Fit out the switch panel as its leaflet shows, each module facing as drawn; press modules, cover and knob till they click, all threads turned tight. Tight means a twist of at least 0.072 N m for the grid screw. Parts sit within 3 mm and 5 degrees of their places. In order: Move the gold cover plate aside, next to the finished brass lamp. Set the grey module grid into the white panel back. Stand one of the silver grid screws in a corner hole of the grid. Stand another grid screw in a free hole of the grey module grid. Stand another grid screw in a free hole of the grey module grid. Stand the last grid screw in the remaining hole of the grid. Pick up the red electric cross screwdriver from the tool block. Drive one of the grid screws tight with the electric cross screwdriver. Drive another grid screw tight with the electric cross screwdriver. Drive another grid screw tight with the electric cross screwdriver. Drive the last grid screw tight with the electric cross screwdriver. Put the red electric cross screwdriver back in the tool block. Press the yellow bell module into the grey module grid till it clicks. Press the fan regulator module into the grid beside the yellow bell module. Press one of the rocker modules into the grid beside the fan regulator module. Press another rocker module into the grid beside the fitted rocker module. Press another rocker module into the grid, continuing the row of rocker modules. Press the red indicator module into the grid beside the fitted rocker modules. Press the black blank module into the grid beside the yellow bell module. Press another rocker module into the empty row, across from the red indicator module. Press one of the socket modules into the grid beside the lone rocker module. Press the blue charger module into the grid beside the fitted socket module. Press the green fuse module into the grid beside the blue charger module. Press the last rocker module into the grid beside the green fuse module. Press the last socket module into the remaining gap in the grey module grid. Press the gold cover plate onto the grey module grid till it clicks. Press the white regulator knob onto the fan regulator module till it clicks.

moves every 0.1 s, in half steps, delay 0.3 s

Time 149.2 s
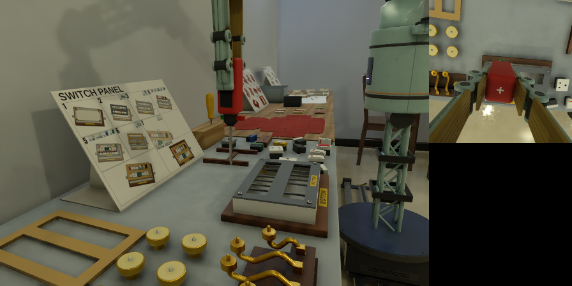C515 R508507402500600498542502591041e588371474

R477492630
R477492630
R478492632504500500500
R478492632
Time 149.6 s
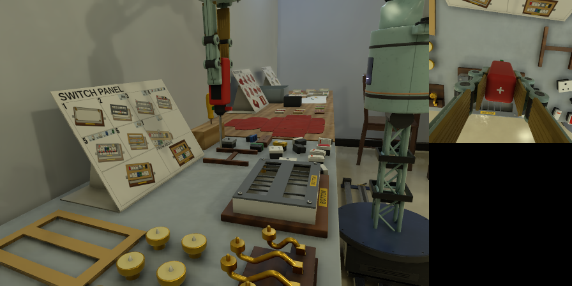C515 R503506427500600498542502591041e585360486

R479492631
R477492630
R477494630
R477492630
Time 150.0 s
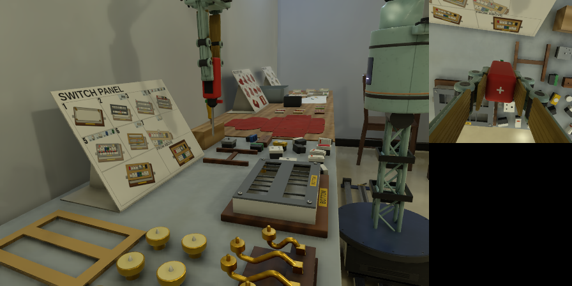C515 R498505455499600498542502591041e580350502

R479494631
R478494629
R477494630504500500500
R477500627
